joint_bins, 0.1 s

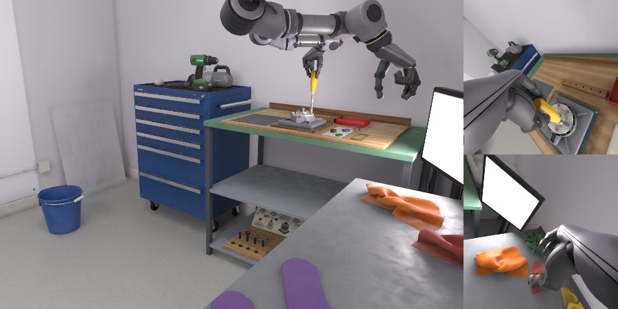R joints -21 28 114 11 -56 26, 381 -400 1121, 0 0 -100, 98 -18 0, 53, tips 15 13 124, 24 81 125, 5 81 126, -11 40 66, -27 38 59. L joints 14 1 77 -36 -98 103, 457 385 1110, 4 2 -100, 27 -96 -1, 21, tips 14 -25 124, 22 -61 126, 5 -62 125, -12 -43 55, -28 -40 51. Torso joints 795. Base. Camera -215 -1330 1243, 15 95 -29, 99 -15 1

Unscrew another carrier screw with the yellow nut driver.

128 128 128 128 128 128 141 128 128 128 128 128 128 128 128 128 128 128 128 128 128 128 114 132 146 138 152 90 16 128 128 128 128 128 128 128 128 128 128 128 128 128 128 128 128 128 128 128
